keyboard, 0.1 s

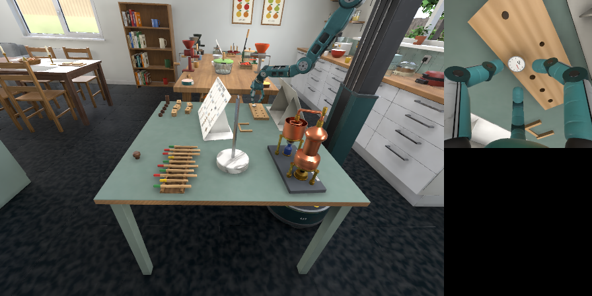R 279 512 1411, 0 100 0, 45 0 -90, 48, tips 0 -32 152, 28 16 153, -28 16 153. Base. Camera 594, 2 57 82, 100 -4 0

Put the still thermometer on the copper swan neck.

> f6 w1
